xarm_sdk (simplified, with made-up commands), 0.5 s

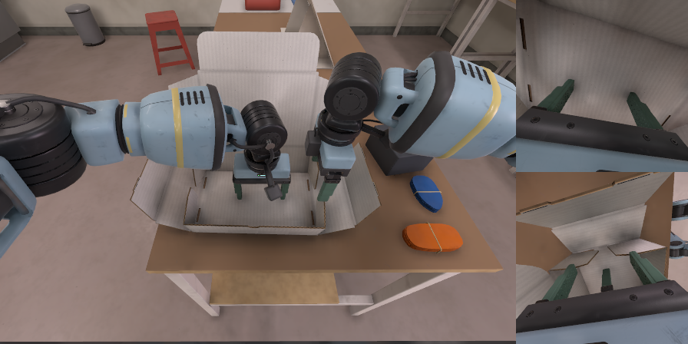R 505 -132 99, 3 0 -100, -100 4 -3, 92. L 514 -8 15, 1 0 -100, 0 100 0, 93. Base. Head 0 52. Camera 206 0 486, 62 0 -78, 0 -100 0
right.set_servo_cartesian([505.0, -131.7, 98.5, -178.4, 0.3, -92.1])
right.set_gripper_position(713)
left.set_servo_cartesian([513.9, -8.2, 14.9, -180.0, 0.7, 179.9])
left.set_gripper_position(721)
base.move(0.0, 0.0, 0.0)
head.move(-0.1, 51.6)

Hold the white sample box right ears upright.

right.set_servo_cartesian([502.0, -130.6, 82.6, -180.1, 0.2, -91.6])
right.set_gripper_position(418)
left.set_servo_cartesian([513.9, -8.3, 8.4, -180.0, 0.6, 180.0])
base.move(0.0, -0.1, 0.0)
head.move(-0.1, 51.7)
